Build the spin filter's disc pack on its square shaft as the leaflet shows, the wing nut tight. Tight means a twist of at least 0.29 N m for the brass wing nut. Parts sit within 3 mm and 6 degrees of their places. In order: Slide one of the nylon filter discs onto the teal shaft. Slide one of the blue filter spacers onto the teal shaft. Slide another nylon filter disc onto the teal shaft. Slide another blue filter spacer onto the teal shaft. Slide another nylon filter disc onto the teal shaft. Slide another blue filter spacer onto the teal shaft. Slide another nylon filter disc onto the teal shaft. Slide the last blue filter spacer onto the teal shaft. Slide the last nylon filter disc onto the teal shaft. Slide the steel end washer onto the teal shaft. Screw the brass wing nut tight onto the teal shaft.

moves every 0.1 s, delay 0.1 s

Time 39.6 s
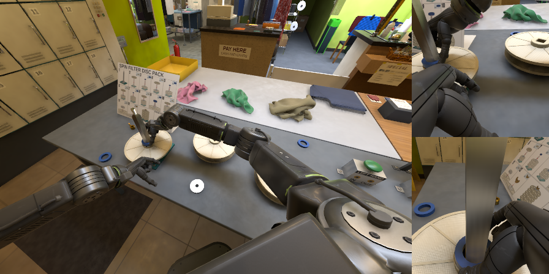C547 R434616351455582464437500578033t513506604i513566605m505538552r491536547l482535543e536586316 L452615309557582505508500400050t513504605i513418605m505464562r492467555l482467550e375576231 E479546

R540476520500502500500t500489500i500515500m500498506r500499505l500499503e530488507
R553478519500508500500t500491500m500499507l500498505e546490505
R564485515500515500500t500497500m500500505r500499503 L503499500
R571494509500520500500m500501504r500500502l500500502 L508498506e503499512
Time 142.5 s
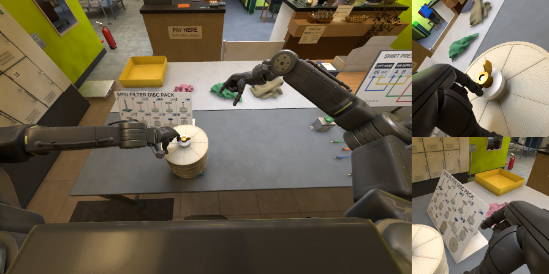C556 R520589351451582469447500585050t512497604i513582606m505537562r492534555l482533550e600568287 L464621318500600500446500416039t513498605i515429606m505464562r492466555l482467550e382558276 E499556

L524499512i498494499e520500525
L527499503i498491499
L526499492i499489499
L523499485i500489499
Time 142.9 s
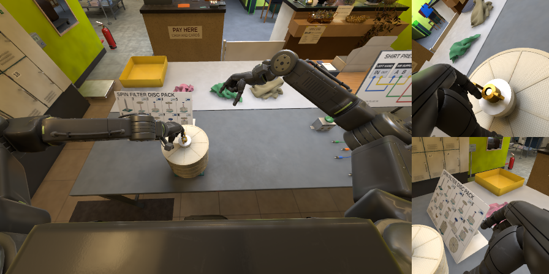C556 R521589351452582469447500585050t512497604i513582606m505537562r492534555l482533550e600568286 L470621323500600500447500415039t513498605i511431605m505464562r492466555l482467550e387558283 E499556

L517499484i502491499
L510499489i503494500
L501496498i504498500
L494494506i504502501
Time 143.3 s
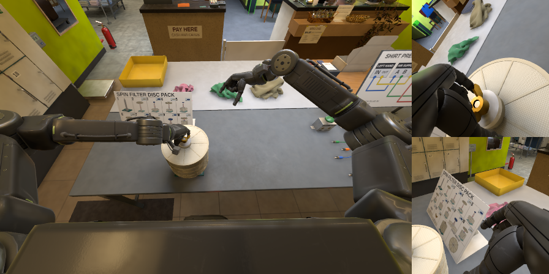C556 R521589350451582469447500585050t512497604i513582606m505537562r492534555l482533550e600568286 L475621319501600500447500415045t513499605i509418604m505464562r492466555l482467550e390560285 E499556

L493493507i504504501
L494495505i502505501
Li500504501
hold
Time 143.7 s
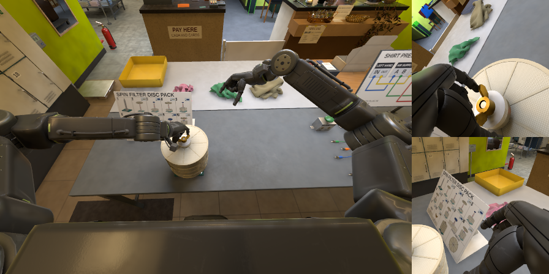C556 R520588350451582469447500585050t512497604i513582606m505537562r492534555l482533550e599568286 L473619322500600500447500415044t513499605i514420605m505464562r492466555l482467550e388558284 E499556

hold
Li499501500
L501500499t499497500i499505500
L501501500
Lt500497500i500505500
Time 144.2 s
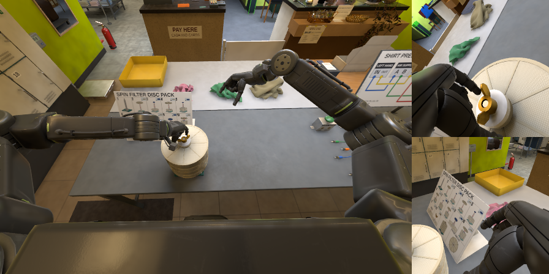C556 R520588350451582469447500585050t512497604i513582606m505537562r492534555l482533550e600568286 L473619322500600500447500415040t513497605i512426605m505464562r492466555l482467550e388558284 E499556

L501502501t500497500i500504500
L501502501i500504500
L502503502t500497500i500505500
L502503502i500505500
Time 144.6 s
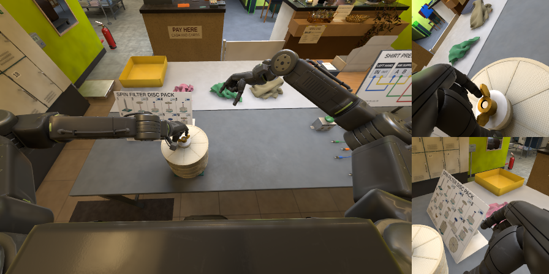C556 R520589350451582469447500585050t512497604i513582606m505537562r492534555l482533550e600568286 L473620323500600500447500415034t512494605i512431605m505464562r492466555l482467550e389558284 E499556

L502503502501501500500t500497500i500505500
L502503502t500497500i500505500
L502503502t500497500i500505500
L502503502t500496500i500506500
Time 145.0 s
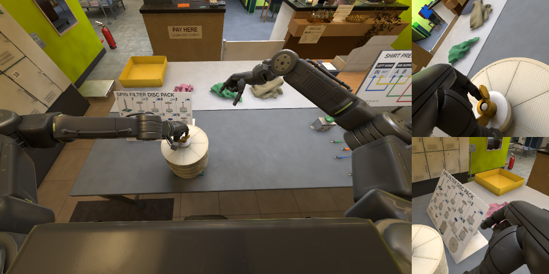C556 R520589350451582469447500585050t512497604i513582606m505537562r492534555l482533550e600568286 L474621324501600500446500416029t512491605i512436605m505464562r492466555l482467550e390559285 E499556

L502502502t500496500i500506500
L502502502t500495500i500506500
L501501501500501500500t500495500i500501500
L501501501500503500500t500495500
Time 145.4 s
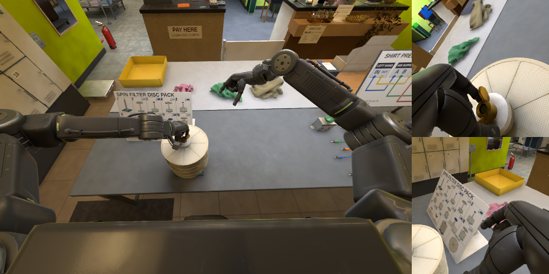C556 R520589350451582469447500585050t512497604i513582606m505537562r492534555l482533550e599568286 L475622325500600500446501416021t513486605i513442606m506464562r492466555l482467550e390560286 E499556

L500500500500506500500t500495500
L500500499500511500500t500494500
L500499499500517500500t500494500
L500499499500522500500t500494500e498485500
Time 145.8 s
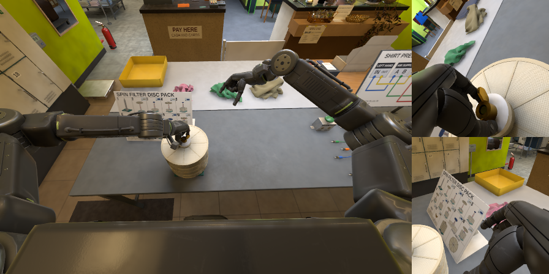C556 R520588350451582469447500585050t512497604i513582606m505537562r492534555l482533550e600568286 L475622325500600500439500420015t513480605i513442606m506464562r492466555l482467550e390559286 E499556

L500499499500525500500t500494500
L500499499500526500500t499494500
L500499499500526500500t498493499
L501499499500526500500t498492499
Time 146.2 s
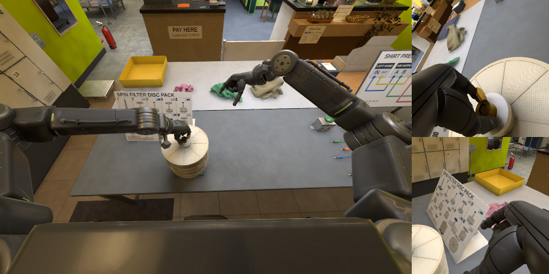C556 R521589350451582469447500585050t512497604i513582606m505537562r492534555l482533550e600568286 L475623325500600500423500436013t515477605i512440606m506464562r492466555l482467550e390555286 E499556

L501499499501526499500t498492499
L501499500501526499500
L501499500501526499500t498491497i502509498
L501499499500526500500t499480492i503520494m500500498r500500498l501500499
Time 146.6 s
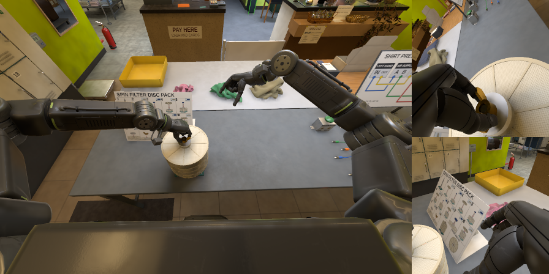C556 R520589350451582469447500585050t512497604i513582606m505537562r492534555l482533550e600568286 L475623325500600500407500464011t516475606i512439606m506464562r492466555l482467550e391551287 E499556

L502499499500527500500t500471486i505529489m500500497l501500498
L502499498500527500500t500469485i505528488r500500497
L502499498500527500500i505527489m500500497l501500498
L502499497500525500500t500471486m500500497r500500498l500500498
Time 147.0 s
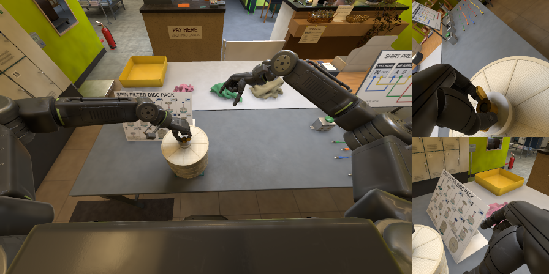C556 R521589350451582469447500585050t512497604i513582606m505537562r492534555l482533550e600568286 L475623325500600500400500491006t517473605i513444605m506464559r492466553l482467548e393552288 E499556

L502498497500522500500r500500498
L502498497500520500500m500500497r500500498l500500498
L502499497500518500500e510506508
L502499497500517500500t499471486m500500497r500500498l500499498
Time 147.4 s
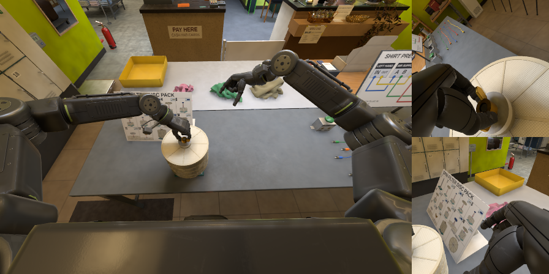C556 R521589350451582469447500585050t512497604i513582606m505537562r492534555l482533550e600568286 L475623325500600500401500514006t517473605i512444605m506464556r492466551l482467546e395556289 E499556

L501499497500517500500
L501499497500517500500
L501498497500517500500m500499499r500499498l500499499
L501499497500517501500
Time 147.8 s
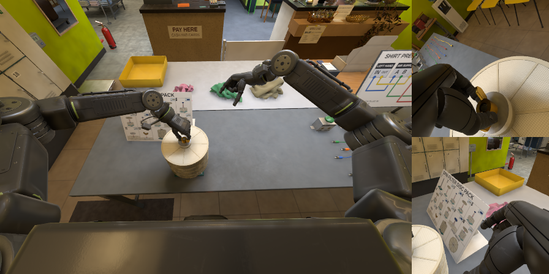C556 R520589350451582469447500585050t512497604i513582606m505537562r492534555l482533550e600568286 L475623325501600500405501532006t517473605i512444605m506464554r492466549l482466544e397557291 E499556

L501499497500517501500
L501499497500517501500e514501510
L501498497500517500500
L501498496500517500500t497471486r500499499l500500499
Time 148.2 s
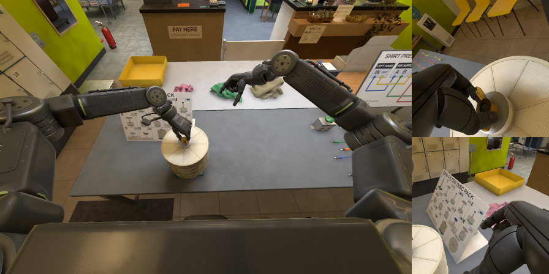C556 R520589350451582469447500585050t512497604i513582606m505537562r492534555l482533550e600568285 L475623325501600500412500548006t519472605i512444605m506463553r492466548l482465543e400558293 E499556

L500499496500517501500
L500499495500516501500
L500498495500513501500t491471486i505527488r499499500
L499499497500499500500
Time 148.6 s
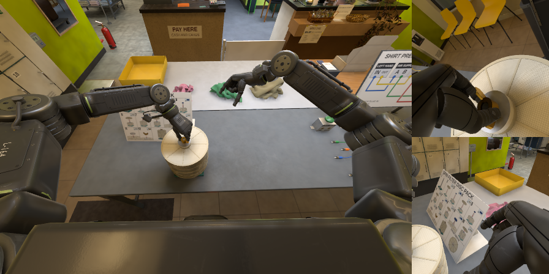C556 R520589350451582469447500585050t512497604i513582606m505537562r492534555l482533550e600568285 L475623325501600500420500560005t524471604i512445605m506463553r492465547l482465542e403559295 E499556

L499499497
Lt486472487
hold
hold
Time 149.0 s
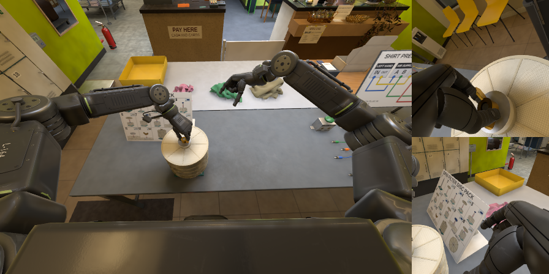C556 R520589350451582469447500585050t512497604i513582606m505537562r492534555l482533550e600568286 L475623326501600501418501557005t522471604i512445605m506463553r491464547l481465542e402559295 E499556

L500499496500495501500t493476490i504523491
L500499494499489502500t496491498i502509498
L500498494499484502500t500501500i500499500e492495495
L500497495499483501500e492493495
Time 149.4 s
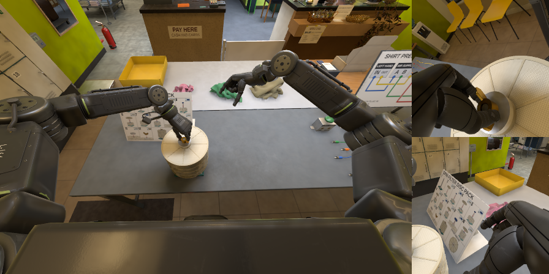C556 R520589350451582469447500585050t512497604i513582606m505537562r492534555l482533550e600568285 L475623325501600500414500550007t521473605i512445605m506463553r491464547l481465542e401559294 E499556

L500495495500483501500t502500499i500498500e492493495
L499492496500484500500t502500499i500497500e491493494
L499486496500488500500t500504499i500494500m500500501r500500501l500500501
L498478498t495514500i501488500m500501505l500501503
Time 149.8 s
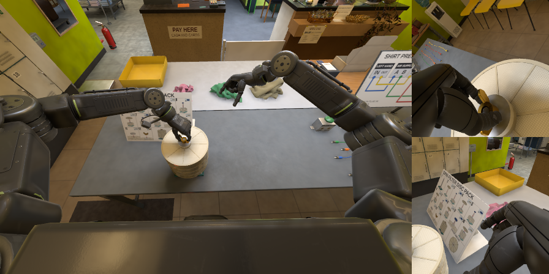C556 R520589350451582469447500585050t512497604i513582606m505537562r492534555l482533550e600568286 L475622325500600500406500534011t523475604i512441605m506463553r491464547l481465542e398557292 E499556

L493469497500495500500t493518500i501481499m500500505r500502505l501502503
L486463495500495500500t493519500i501480499m500500505r500501503l500501503
L470464491500490500500t495516500i500485500m500500505r501503504
Re498500502 L456472485500486500500t497511500i500494501r501502503l500500501e464486462
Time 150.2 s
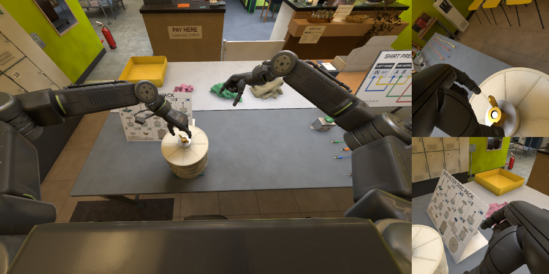C556 R520589350451582469447500585050t512497604i513582606m505537562r492534555l482533550e599568286 L472612324500600500404500527040t516494605i513421605m506463559r491466551l481467546e394553290 E499556

L444480481500483500500t498506500i500501501l501500501e458491451
L438487480500482500500r500499503l501501503e460494445
L436491479499482500500t499500500l501501503
L437493480499482500500r500499501
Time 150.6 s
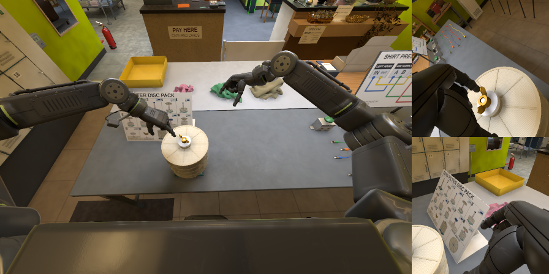C556 R521589350451582469447500585050t512497604i513582606m505537562r492534555l482533550e600568286 L455606320500600501400500510049t513502605i513419606m506463562r492467554l482467548e381549276 E499556

L441493481499483500500r500500501
L446493483499484501500l500500501
L455494485499487501500
L465496488499490501500
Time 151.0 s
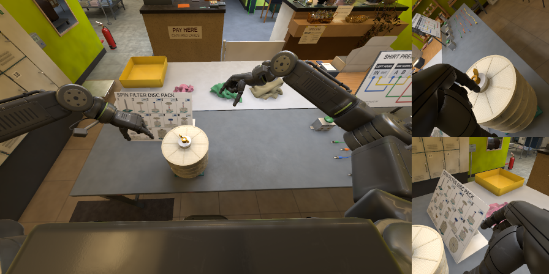C556 R521589350451582469447500585050t512497604i513582606m505537562r492534555l482533550e600568286 L437604314500600500400500491048t513502605i513419606m506463562r492467556l482468550e372550257 E499556

L478498492
L489499496500497501500
L496499498
hold
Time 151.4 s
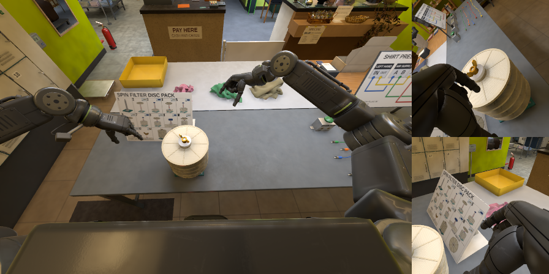C556 R521589351451582469447500585050t512497604i513582606m505537562r492534555l482533550e600568286 L429603312500600500401500484048t513502605i513419606m506463562r492467556l482468550e369550248 E499556

hold
hold
hold
hold
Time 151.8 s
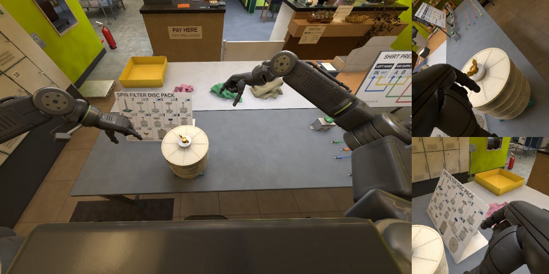C556 R520589350451582469447500585050t512497604i513582606m505537562r492534555l482533550e600568286 L429603312499600500401499484048t513502605i513419606m506463562r492467556l482468550e369550248 E499556

hold
hold
hold
hold
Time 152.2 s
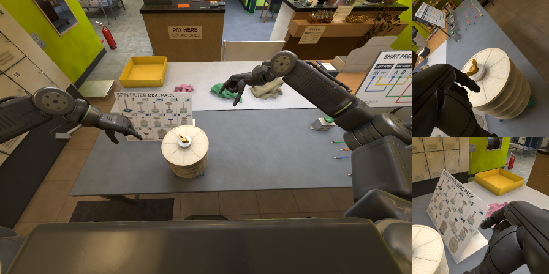C556 R521589351451582469447500585050t512497604i513582606m505537562r492534555l482533550e600568286 L429603312499600500401499484048t513502605i513419606m506463562r492467556l482468550e369550248 E499556

done
